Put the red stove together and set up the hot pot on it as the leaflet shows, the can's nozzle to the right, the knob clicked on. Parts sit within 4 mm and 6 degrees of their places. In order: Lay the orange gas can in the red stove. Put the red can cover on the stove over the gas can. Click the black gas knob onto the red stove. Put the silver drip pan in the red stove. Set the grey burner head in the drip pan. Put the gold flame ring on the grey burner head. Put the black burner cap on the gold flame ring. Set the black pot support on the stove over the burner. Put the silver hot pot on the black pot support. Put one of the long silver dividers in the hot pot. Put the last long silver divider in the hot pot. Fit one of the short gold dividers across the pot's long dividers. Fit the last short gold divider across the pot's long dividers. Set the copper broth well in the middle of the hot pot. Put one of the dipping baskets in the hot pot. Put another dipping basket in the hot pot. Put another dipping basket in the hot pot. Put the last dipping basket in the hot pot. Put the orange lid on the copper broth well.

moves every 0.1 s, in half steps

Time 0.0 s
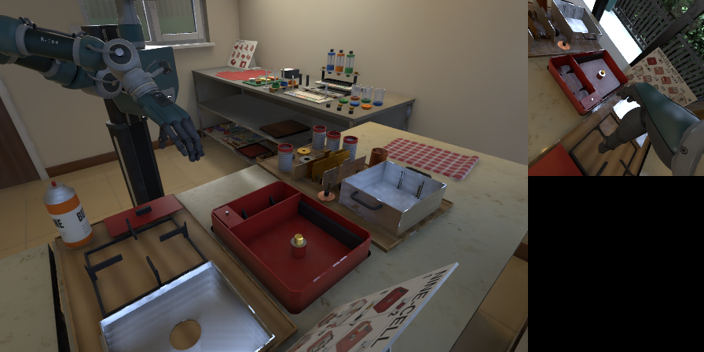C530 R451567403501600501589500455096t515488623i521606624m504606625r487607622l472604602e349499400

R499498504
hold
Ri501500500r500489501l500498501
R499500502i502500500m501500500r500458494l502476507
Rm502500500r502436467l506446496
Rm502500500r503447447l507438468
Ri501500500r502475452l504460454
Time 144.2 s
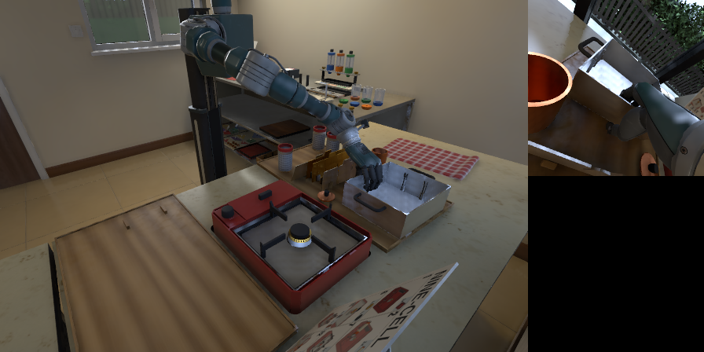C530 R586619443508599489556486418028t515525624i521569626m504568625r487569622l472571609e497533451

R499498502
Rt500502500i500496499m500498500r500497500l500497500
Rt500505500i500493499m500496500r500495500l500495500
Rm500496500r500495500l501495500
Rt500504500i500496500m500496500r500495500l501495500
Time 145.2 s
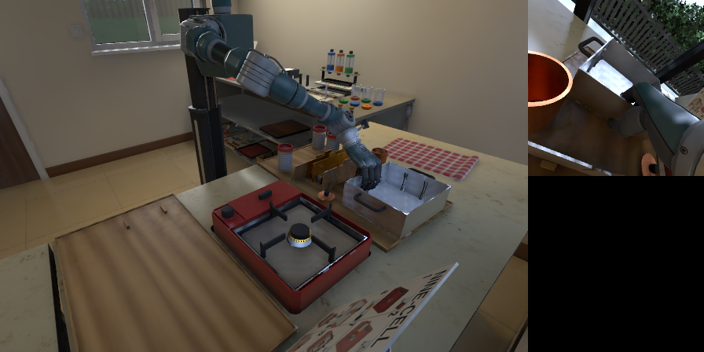C530 R586619443508599489556486418009t515535624i521557625m504559625r487557622l472559609e497533451

Rt500504500i500496500m500496500r500494500l500495500
Rt500504500i500496500m500495500r500495500l500495500
Rt500504500i500496500m500495500r500499499l500498500
Rt500504500i500496500m500495500l501500500
Rt501510497i500496498m500498499r501497499l501498499
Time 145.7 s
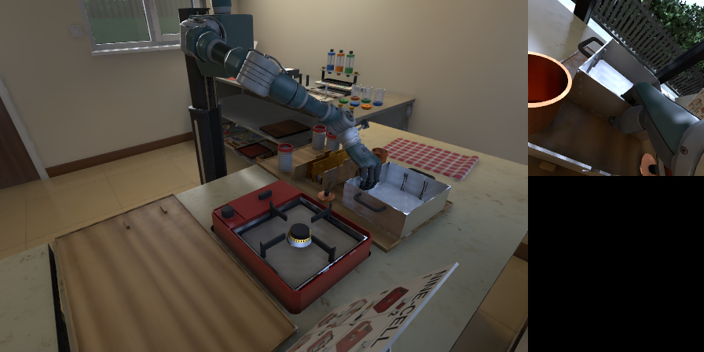C530 R586619443508599489556486418000t515538625i521553626m504554626r487555622l472556610e497533451

Rt504530485i499485492m500493495r501495498
Rt507545469i498475485m501488492r501493497l500497499
Rt509548464i497473484m501486491r501491496l501496499
Ri496472484m501485492r501492496
hold
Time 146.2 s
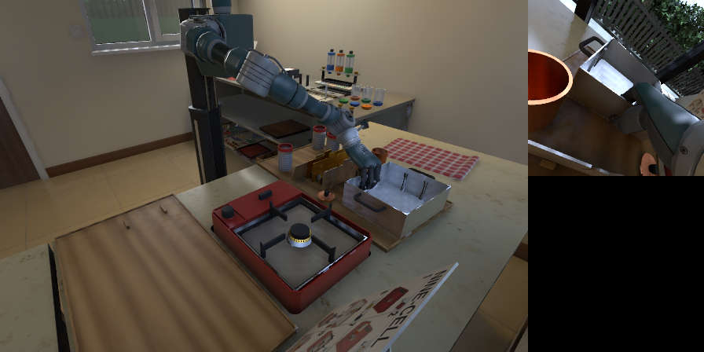C530 R586619443508599489557486419000t515542623i521553625m507553625r487554622l472555609e497533451

Rt508546466l501495499
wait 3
R499486504493500496500m498485491l502495498
R496476505488496490500
R497466503485494487500
R495460503485492487500
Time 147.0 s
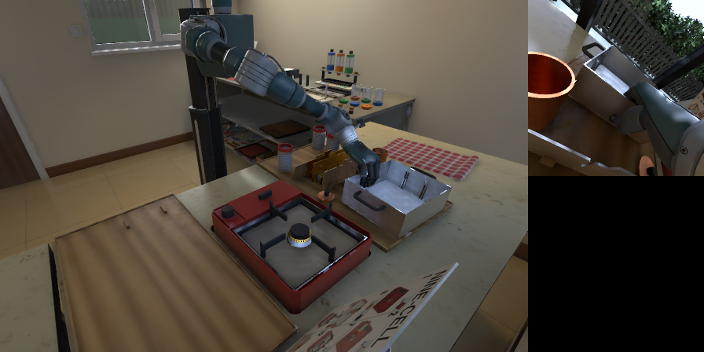C530 R586616443513598483559478422000t515542623i521553625m505553625r487553621l472554610e496532449

R497450503487494488500e491476487
R499432502486496490500t508548465i498471483m500488493r501496499
R488414497488496492500
R472402490e464448467
R445418472m497487492r500496498e445452460
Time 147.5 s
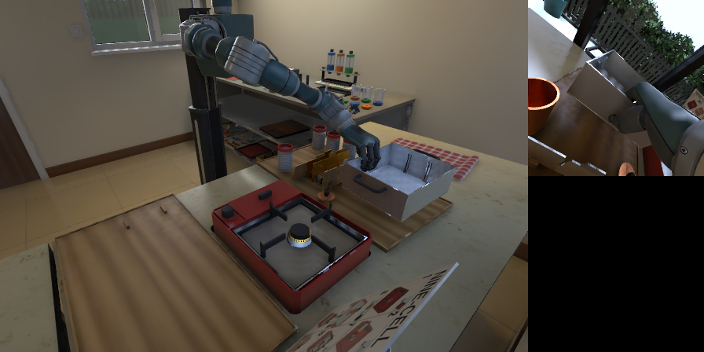C530 R584602442519596478561471426000t517541624i521552625m508551625r488551621l473552609e489522443

R422446460495498496500e429468457
R407472453e413478455
R406478451495498496500e407482462
R407482455e409488469
R409482454495498496500e405492476
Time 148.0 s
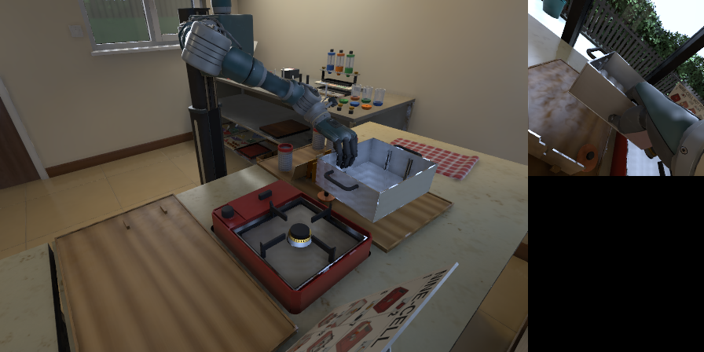C530 R560592429520596479562471427000t516541624i520552625m505551624r487550621l473551609e465514432

R407490455494496498500e398500480
R405490453e398500486
R407490453495498496500e391506495
R407490453495498496500e387514504
R405492453
